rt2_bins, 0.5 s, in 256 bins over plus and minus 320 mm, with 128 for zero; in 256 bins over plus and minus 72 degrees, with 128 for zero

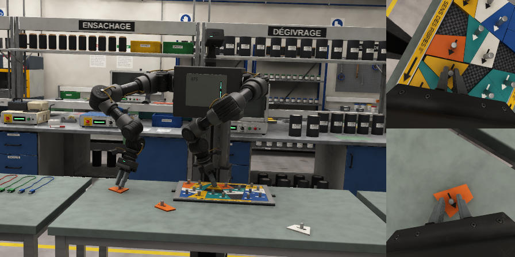R 447 -330 34, 35 -21 -91, -52 -86 0, 28. L 276 92 34, -19 36 -91, 89 45 -1, 12. Base. Camera 2239 487 581, -96 -25 -14, -26 97 4

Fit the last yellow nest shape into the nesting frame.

0 128 128 125 128 128 128 189 126 128 127 128 128 128 255 128 128 128
